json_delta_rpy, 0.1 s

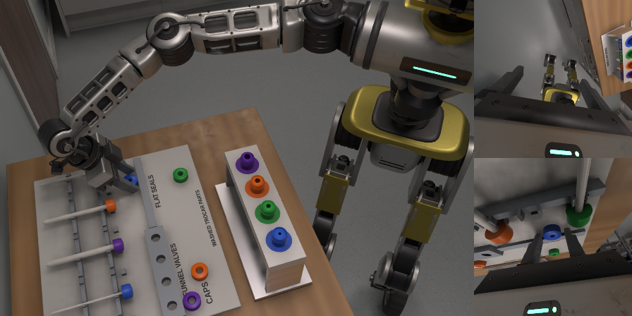R 347 -541 26, -33 38 -86, -77 -64 0, 44. L 307 149 382, 0 0 -100, 0 -100 0, 110. Base. Camera 848 -81 910, -57 -23 -79, -37 93 0

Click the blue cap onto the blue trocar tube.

{"right": {"position": {"x": -0.1, "y": 0.0, "z": -0.5}, "rotation": {"roll": 0.2, "pitch": -0.4, "yaw": 0.0}, "grip": 0.03}}
